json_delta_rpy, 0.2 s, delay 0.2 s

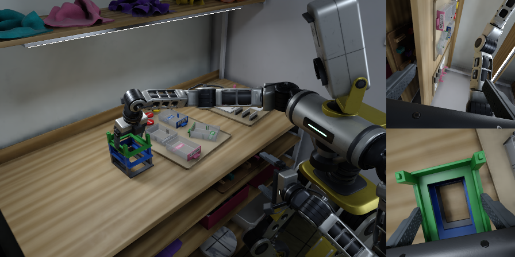R 600 -418 118, 12 -33 -94, -94 -34 0, 95. L 263 -26 147, 0 -99 -17, 0 -17 99, 110. Base. Camera 753 508 738, -35 -77 -53, -91 41 1

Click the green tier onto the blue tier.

{"right": {"position": {"x": 0.6, "y": -0.6, "z": -1.0}, "rotation": {"roll": 0.2, "pitch": 0.3, "yaw": 0.0}, "grip": 0.81}}
